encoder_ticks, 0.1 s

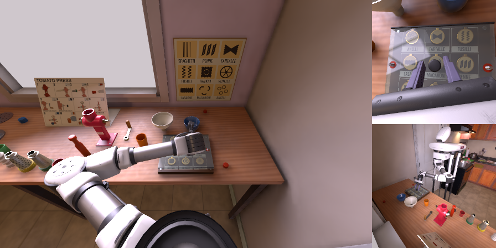R joints -65 84 97 141 134 90 -89, 669 2 67, 57 14 -81, 23 -97 -1, 40. Torso joints 672. Base. Head 0 43. Camera 253 0 609, 73 0 -68, 0 -100 0
1303,3005,3147,3652,3578,3076,1039,40,672,0,0,2048,2049,2537

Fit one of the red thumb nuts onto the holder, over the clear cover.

1330,3016,3094,3654,3518,3115,1022,40,672,0,0,2048,2047,2536
